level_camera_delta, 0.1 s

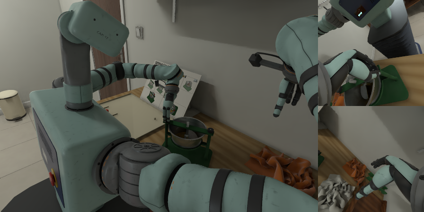R 322 232 406, 0 100 0, 75 0 66, 81, tips 13 -10 103, 18 89 104, 3 89 105. L 37 455 688, 0 100 -1, 17 1 99, 16, tips 20 -25 104, 18 -55 106, 3 -53 105. Base. Camera 629, 0 50 87, 100 0 0

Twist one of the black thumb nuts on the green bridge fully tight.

R500500500 L501500501500500500503t501502500i500498500m500498500 B500500500
